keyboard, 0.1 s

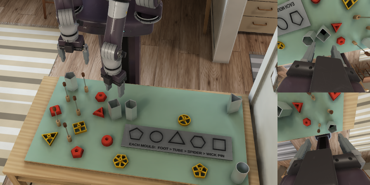R -278 951 1002, 0 100 0, -99 0 14, 94. L -101 1006 872, 0 100 0, -82 0 57, 55. Base. Camera 2018, 0 76 65, 100 0 0

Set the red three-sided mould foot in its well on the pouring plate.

L> a18 f9 s5 e4
